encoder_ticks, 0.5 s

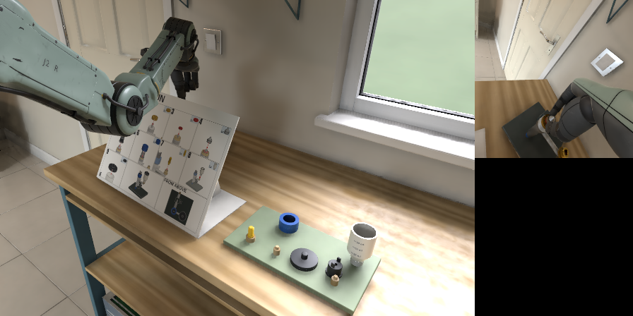R joints -30 45 66 11 -73 -15, 717 431 187, 2 3 -100, 70 72 4, 5, tips 18 38 149, 21 72 150, 8 53 91, -13 48 81. Torso joints 692. Camera 85 -442 565, 62 61 -49, 71 -71 2
1708,2560,2796,2169,1216,1872,5,18,38,149,21,72,150,8,53,91,-13,48,81,692

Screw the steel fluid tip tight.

1708,2560,2797,2168,1215,1873,7,6,39,149,33,72,150,8,53,91,-13,48,81,692
